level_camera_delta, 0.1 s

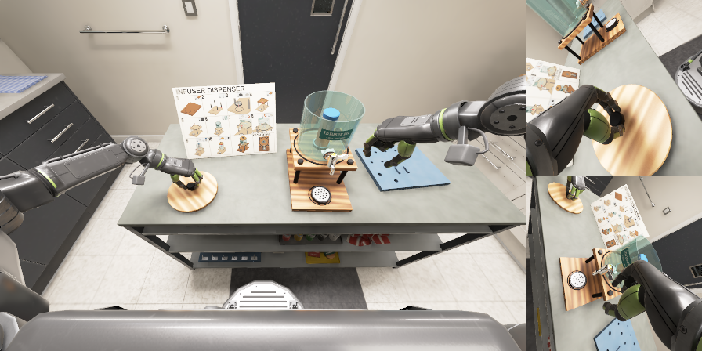R 295 325 315, 12 98 13, -71 0 71, 22, tips 15 22 124, 15 72 126, 7 44 74, -10 40 66, -22 39 60. L -279 556 392, 0 100 -1, -97 0 -23, 23, tips 16 -26 124, 24 -63 125, 5 -64 125, -10 -43 56, -22 -42 51. Base. Head 0 52. Camera 603, 0 78 62, 100 0 0

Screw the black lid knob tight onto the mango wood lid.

R500500500500500500501t500500500i500500500m500500500r500500500l500500500 L500501499500554500485t500478493i499509497m500510496r500500500l500500500 B500500500 E500500
